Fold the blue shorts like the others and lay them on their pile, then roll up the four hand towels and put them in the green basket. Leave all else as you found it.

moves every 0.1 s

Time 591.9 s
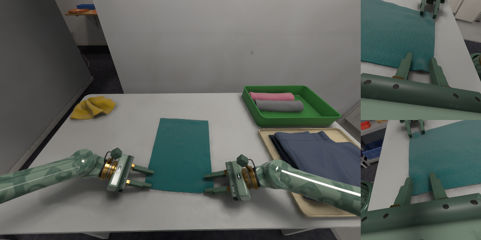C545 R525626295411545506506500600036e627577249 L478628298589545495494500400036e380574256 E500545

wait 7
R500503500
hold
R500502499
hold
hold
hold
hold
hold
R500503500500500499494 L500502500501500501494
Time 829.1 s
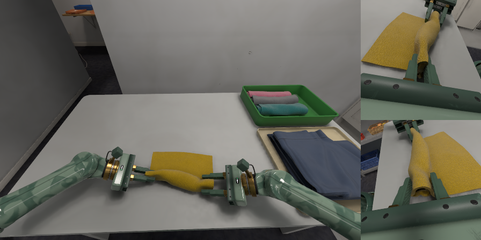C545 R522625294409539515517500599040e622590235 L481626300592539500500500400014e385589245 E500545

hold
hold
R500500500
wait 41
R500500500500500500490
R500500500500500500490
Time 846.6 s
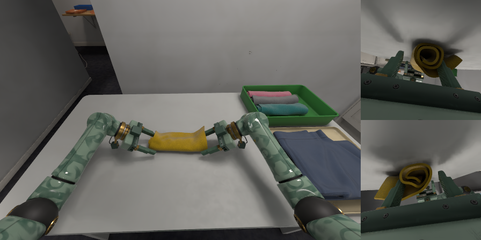C545 R525623334419558500504504400071e587602264 L478624334581559500503495600071e415601264 E500545

R514498500499501500500 L486497501
R514497500499501500500 L486497500499499500500
R513496500 L486496500
R513495501499501499503 L487495499499500500504
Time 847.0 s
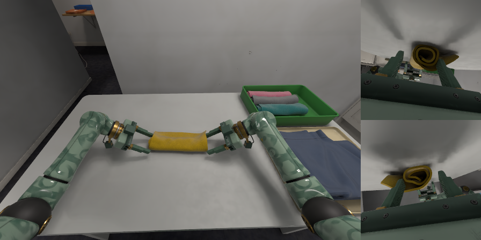C545 R531622334419559500502503400071e590601263 L472623334581559501501497600071e412599263 E500545

R512494500 L488494499498499501500
R511493500499501499504 L489493500498499501504
R511491500498501498500 L489491500499499502500
R510490499 L490490500499499502500
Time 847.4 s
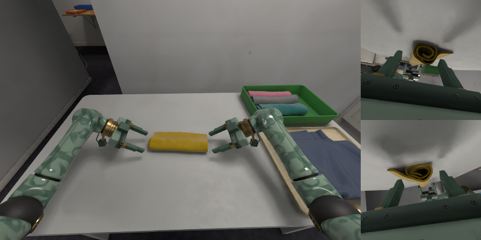C545 R536619334420560500501501400076e594599264 L467620334580561500500499600077e408597263 E500545

R508491499499501499500 L492491499
R505494500e501499501 L495494499
R502497500 L498497500
L499498500499500500500
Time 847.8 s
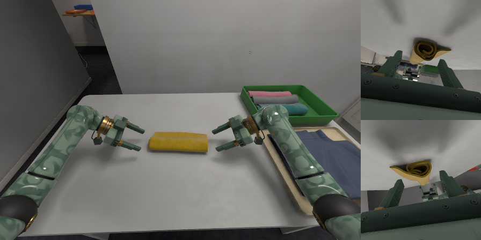C545 R539616334421561500500500400076e596598264 L465617334579561500500500600077e406596264 E500545

hold
hold
R500495500501500496503 L501496500501500504503
R499491501502500493508 L501492501502500507509
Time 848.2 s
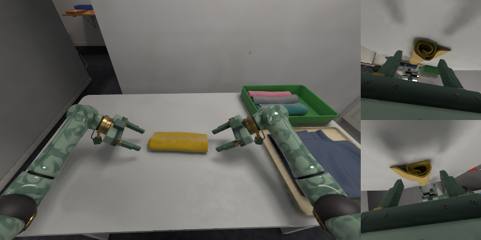C545 R539616334422563500500500400079e596597264 L465617334578563500500500600080e406595264 E500545

R497487502502500489500 L503487502503499511500e499493507
R495486502503500486506 L504485503503499514505
R493486502504500485500 L506486503503500515500
R492488502503501485505 L507489503503500515505
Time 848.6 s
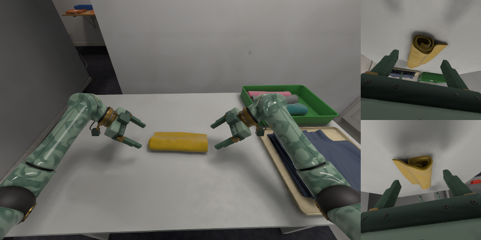C545 R537610335435576504500505400090e597593269 L467612335564576504499496600091e405591269 E500545

R492491503503501485500 L509492503503499515500
R491494503503500485500 L509494503503499515503
R488498503504500485500 L511498503504499515500
R486501503504501485504 L514501503504499515500
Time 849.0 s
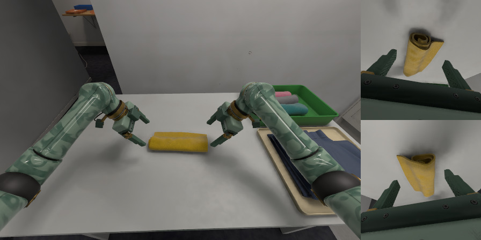C545 R532608337454589508500509400095e595587276 L471609337546589509499490600099e408586275 E500545

R482503502504502485500 L517503503503499515500
R481504501504502485500 L519504503503498515503
R482506501504502485500e477496513 L518506503504498515500
R486507501504501486500 L515507502504498514500
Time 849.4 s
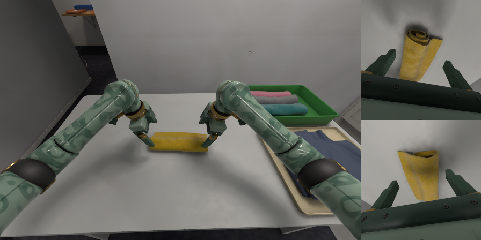C545 R525610338475596514500515401099e586585282 L478612338524596514500485599102e416583282 E500545

R490510500503501489500 L510510501503498510500
R494514500502501493500 L506514500502499507500e513506500
R496522499501501496500 L504522500501500505500
R497527498500500497500 L503526500500500503500
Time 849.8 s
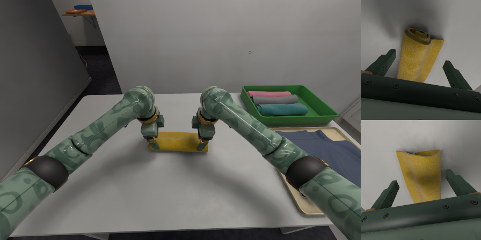C545 R522617338487598517500518402099e581586283 L482618339512598518500482598102e422585283 E500545

R498524499500500498500 L502524499500500502500
R499517499500500499500 L500518499
R500508499 L500509499
hold
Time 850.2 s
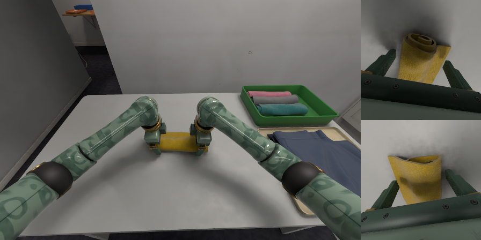C545 R521625338489598517500517401099e579589281 L482626339510598517500482598102e423588281 E500545

R500500500
hold
R500500499500500500484 L500500499500499500482
R500500499
R500501499500500500471 L500501499500500500476
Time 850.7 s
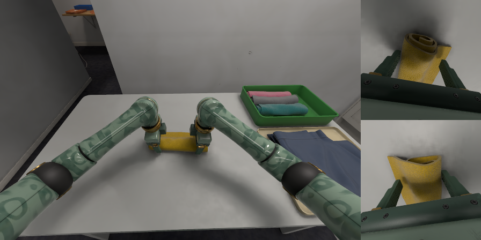C545 R521625338489598517501517401083e579589281 L482627339510598518500482598084e423588281 E500545

R500502500 L500502500
R500502500500500500482 L500503500500500500482
R500502500 L500502500
R500502499500500500490 L500502499500500501490
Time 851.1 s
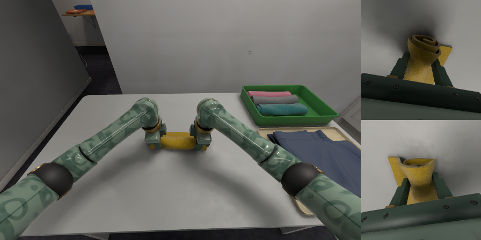C545 R521626338490598517501517401048e579589281 L482628339511598517500482598048e424588281 E500545

R500502499501500500490 L500502499500500500490
R500502500501500500492 L500502500500500500492
hold
hold
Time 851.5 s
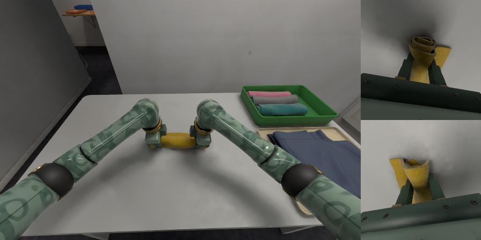C545 R521627338489598518500518402031e579590281 L482629339510598517500482598031e424589281 E500545

R500500499500500499490 L500500499500500500490
R500501499500500499490 L500500500500500500490
R500501499500500500490 L500501500500500500490
hold
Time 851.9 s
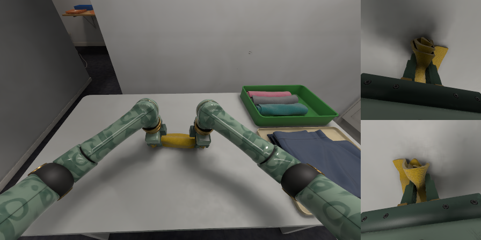C545 R521627338490598518500518402017e579590281 L482628339510598518500482598019e424589281 E500545

R501501500499500500500 L499501499
hold
hold
hold
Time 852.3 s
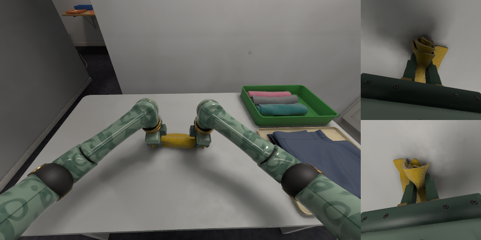C545 R521627338489598518500518402017e579590281 L482628339510598518500482598019e424589281 E500545

R501495500500500499504 L499495500
R501488500 L499488500500500501492
R501479501501501498504 L499478501501500502500
R500472501502501498500 L500472501501499502504
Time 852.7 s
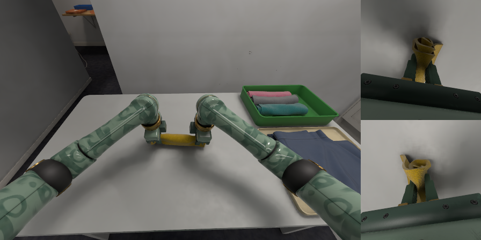C545 R521621338491598519500519402016e579588282 L482622339509598519500481598017e423586282 E500545

R501469502502500498500 L500469501502499502500
R501469502502500498500 L500469501502500502500
R501469503502501498500e500485510 L501469501502500502500
R501470503502501498500 L502469501502499502500
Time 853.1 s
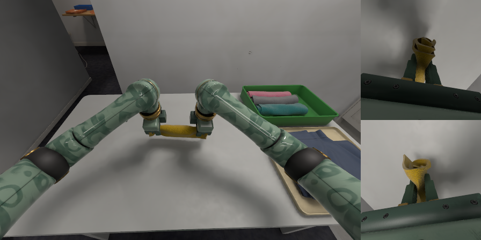C545 R521607339494597522500522403016e580581287 L482609340506597522500478597018e423580287 E500545

R502470503503500498500 L502470501502499502500
R502470502503500498500 L502471501502500502500e503482510
R501476501 L502476501e503486508
R501483501501500499500 L502483500501500501500
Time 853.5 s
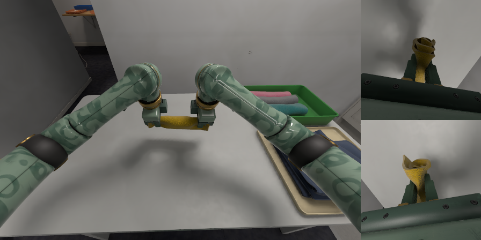C545 R522597340496597525500525403016e581573291 L483598340504597525500475597017e423572291 E500545

R501491501 L501491500
hold
hold
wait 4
B500498500
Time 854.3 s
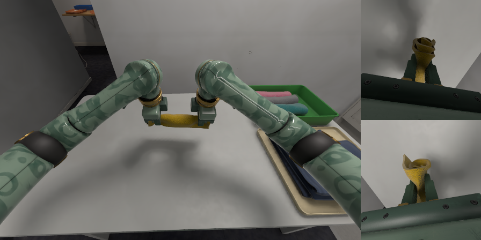C545 R522595340497597525500525403016e581571292 L483596340503597525500475597017e423570292 E500545

B502492499
B504483499
B505474498
B507466497
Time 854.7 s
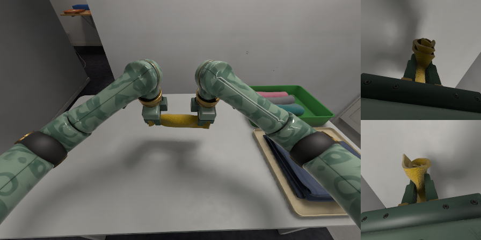C545 R522595340497597525500525403016e581571292 L483596340504597525500475597017e424571292 E500545

B509459497
B510451496
B511445496
B512440495
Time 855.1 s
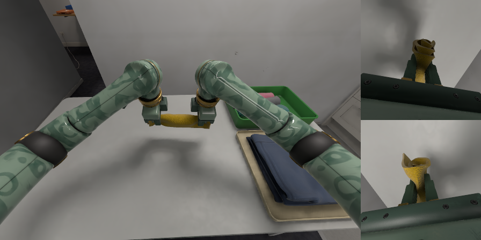C545 R522595340497597525500525403016e581571292 L483596340503597525500475597017e424571292 E500545

B513436495
B514433495
B514431494
B514430494
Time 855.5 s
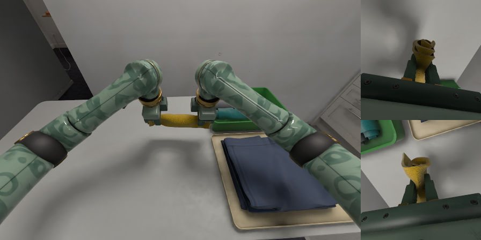C545 R522595340497597525501525403016e581571292 L483596340503597525500475597017e424570292 E500545

B514431495
B514433495
B513436495
B512440495
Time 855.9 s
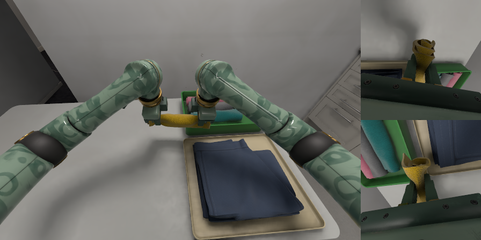C545 R522595340496597525501525403016e581571292 L483596340503597525500475597017e423570292 E500545

B511445496
B510452496
B509459497
B507467497
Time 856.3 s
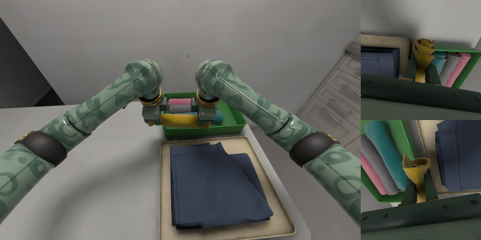C545 R522595340496597525501525403016e580571292 L483596340503597525500475597017e423570292 E500545

B505475498
B503484499
B502493499
R499499499501501499500
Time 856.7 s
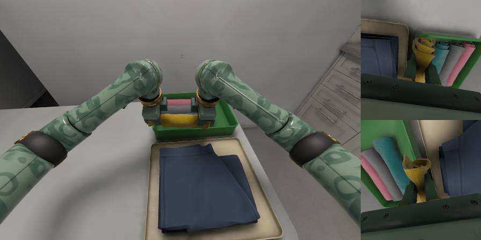C545 R522595340496597525501525403016e580571292 L483596340503597525500475597017e423570292 E500545

hold
hold
hold
hold
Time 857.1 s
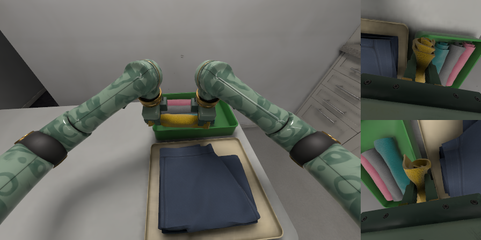C545 R522595340497596526500526403016e581571292 L483596340503597525500475597017e423571292 E500545

hold
E497498
E485493
E475488
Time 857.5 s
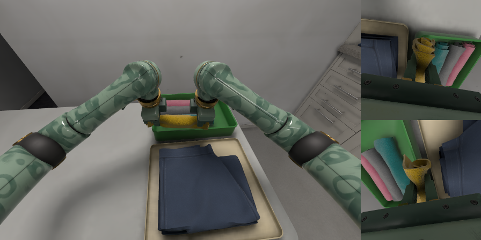C544 R520595340497597526502526403016e580572293 L481597340503597525498475597017e422571291 E499544

E475488
hold
hold
hold
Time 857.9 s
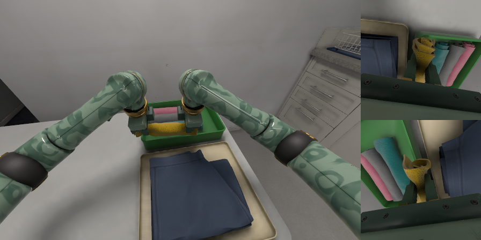C542 R511596341495597526510526404016e574573299 L472598337501597525490475596017e417572283 E494542

hold
hold
hold
R502499505499500500500 L503499504499500500500
R505500510498499500500 L506500509498499500500
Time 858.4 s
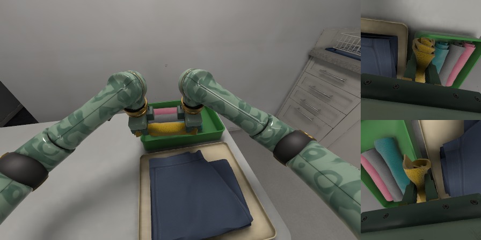C542 R511596343495597524511525404016e574572299 L472598339501597524490476597017e418571283 E494542

R508501516496499500500 L509501513496499499500
R510502520495498500500 L510501516495498499500
R511502520494498499500 L511502517495498499500
R511503518494498499500 L511503516495498499500
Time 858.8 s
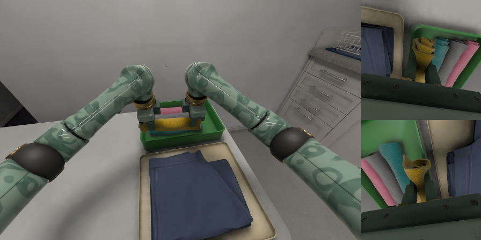C542 R515597351495599516514516402016e571571300 L477599345501599516486484598017e426569287 E494542

R510505516494498499500 L510505513495498499500
R510508514494498499500 L510508511494498499500
R510514512494498499500 L510514510493498499500
R510518511494498499500 L510518509493498499500
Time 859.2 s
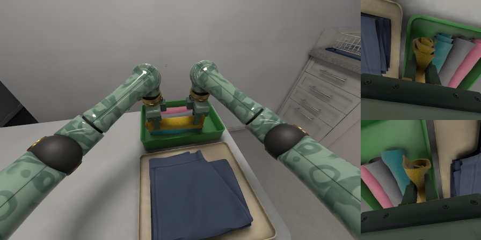C542 R519602357495600506517507402016e568569301 L481604350502600507483494598017e437566290 E494542

R508517507495499499500 L508516506495498499500
R505512504496499499500 L505512503497499499500
R502505501 L502506500
L501502499
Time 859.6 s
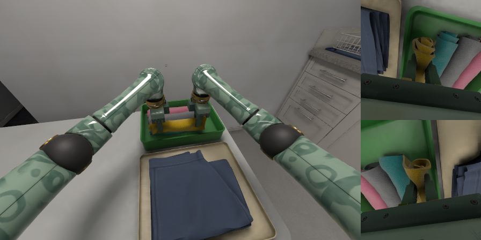C542 R521607359496600502518502402016e565569301 L483608352503600503482498598017e442566290 E494542

hold
R501500499
hold
hold
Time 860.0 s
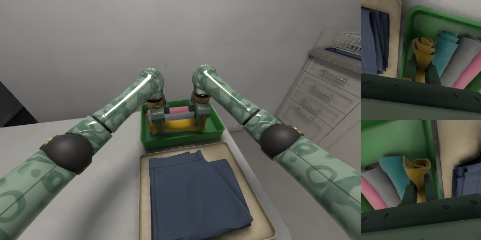C542 R521607359496600502518503402016e565569301 L483608352503600503482498598017e442566290 E494542

R500502499497500499500 L500502498498500500500
R500506498495500499500 L500506498496500500500
R500510498494500499500 L500510497494500499500
R501513498493501499500 L501512496493500499500
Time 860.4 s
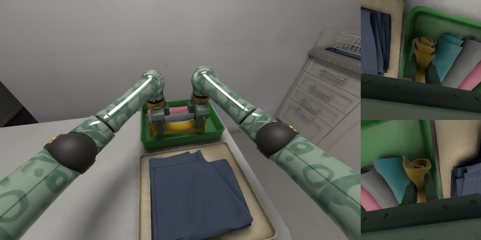C542 R521611358497600495518495402016e563569301 L483612351504600497482504598017e445565290 E494542

R501514497493501498500 L500514496493501499500
R501514497494500498500 L500514497493501499500
R500514498496500499500 L500514497495500499500
R501514498497500500500 L501514497497500499500
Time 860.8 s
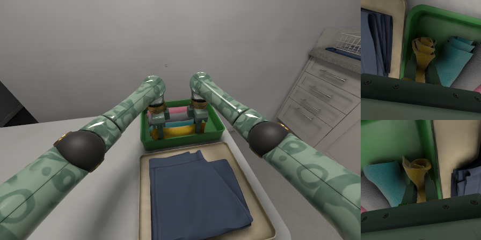C542 R522617358499599487517487402016e557568301 L483618350506599488483513598017e450563290 E494542

R501515498 L500515498
R500515499500500500500 L500515499500500500500
R500513502504500500500 L499514501504500501500
R499511504508500501500 L499512504508500502500
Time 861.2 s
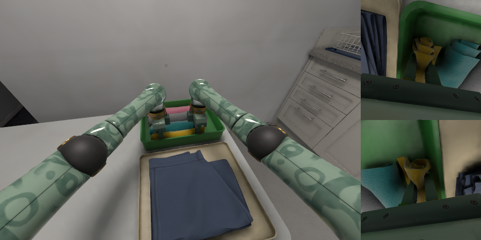C542 R521623358498599490517490402016e557570300 L483625350505600491483509598017e451566289 E494542

R499508506508500502500 L498507507508500502500
R499504506507500502500 L498503507507500501500
R499501504505500501500 L499500505
L500500501502500500500
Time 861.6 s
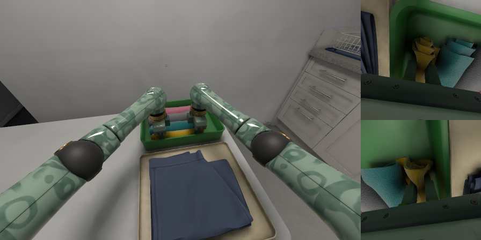C542 R521625360496600498517499401016e560574299 L483626353504600499483501599017e448569289 E494542

L500500500
hold
R500500500501500500515 L499499500501500500515
R500500502502500500500 L499499501502501501500
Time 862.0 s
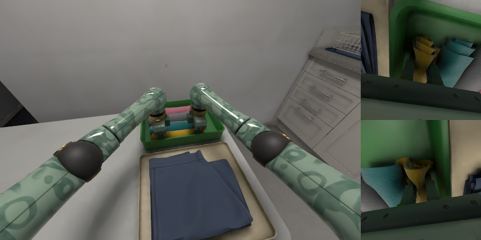C542 R521625361496600499517500401030e561574299 L483626353504600500483500599032e447570288 E494542

R500499504503500500535 L499499502503501501531
R499494504504500500500 L500494503504500501500
R499490503504500500509 L499490502504500501508
R500488502 L499487501
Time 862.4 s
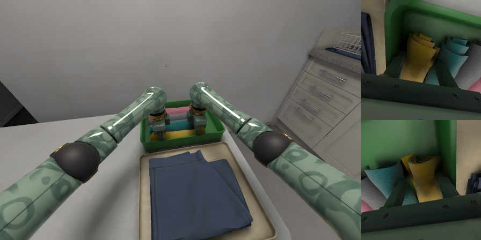C542 R521622362497600504517505402063e562574299 L482624354502600505484495599063e445571288 E494542

R500487501501501501500 L500488501501500500503
R500487501 L500488501
R500487501501500500504 L500488500
R500487500 L500487499501500500500
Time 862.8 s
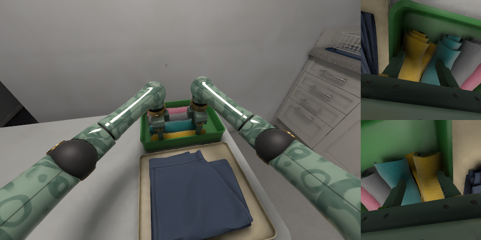C542 R521617363496600505517506402067e563572300 L482618354502600506484494598066e444569289 E494542

R500488499 L500487499501500500504
R500488499 L499488499
R501488499501500500504 L500488499501500500500
R501488498 L500487498
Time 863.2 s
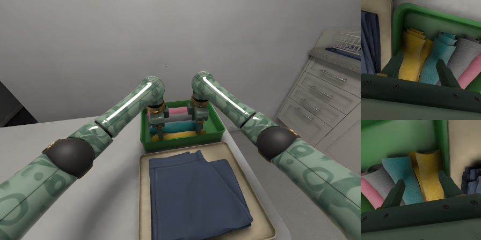C542 R521612362496600506517507402071e564571300 L482613354502600508484493598070e442568289 E494542

R501488498501500501500 L500487497501500500503
R501488498501500501500 L499488497501500500500
R501488497501500501504 L499489497501500500500
R502488497501500501500 L499488497501500500500
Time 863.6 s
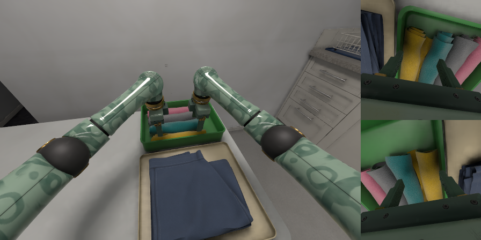C542 R521607362494600508516509402075e566570300 L482608353502600509484491598073e440567289 E494542

R502488497 L499488497501500500504
R502488496501500500500 L499489496501500500500
R502489496501500501500 L499489496501500500500
R502492496 L499491497501500499500
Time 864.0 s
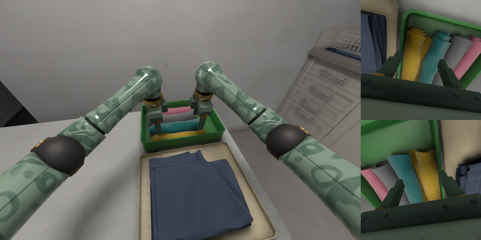C542 R523603360493599509516510402075e569569301 L482604352503599511484489598077e438567289 E494542

R502494497501500500503 L499494498
hold
L500498499
hold
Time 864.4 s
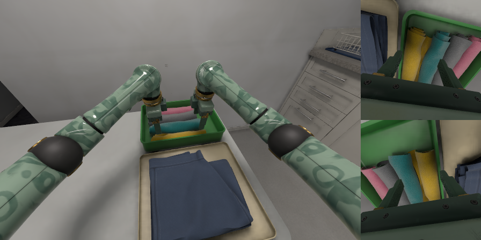C542 R523602360494599510516511402078e570569301 L481603351503599511484489598077e437567289 E494542

hold
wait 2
R502493496501500501504 L498494496502500500505
R505486493502500502513 L494487491503500500515
R508480488504499503500e518501497 L490480486505500499500
